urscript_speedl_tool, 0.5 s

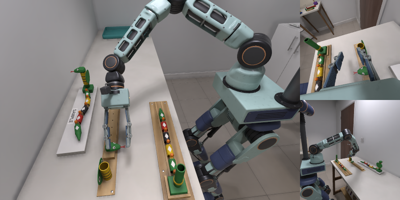R -114 465 342, 8 65 -76, -99 0 -10, 54. Base. Camera 589, -1 63 77, 100 1 0

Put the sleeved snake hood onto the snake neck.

speedl(in_tool([-0.004, 0.095, 0.120, 0.00, 0.02, 0.01]), a=5)
rq_move(155)
set_base([0.000, 0.000, 0.000])
